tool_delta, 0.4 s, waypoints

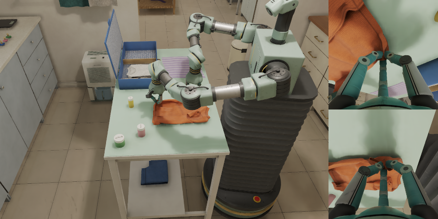R 159 929 1209, 0 100 10, 89 5 -46, 4, tips 0 -5 148, 11 8 148, -9 7 148. L -42 965 1174, -1 99 15, -100 -1 4, 3, tips 0 10 148, 7 -4 149, -9 -6 149. Base. Camera 1855, 0 66 75, 100 1 0

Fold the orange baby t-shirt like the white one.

R467523496503505500496t500512494i488491492m514491492 L512500496499489500497t500488495i485509491m514508491 B500500500
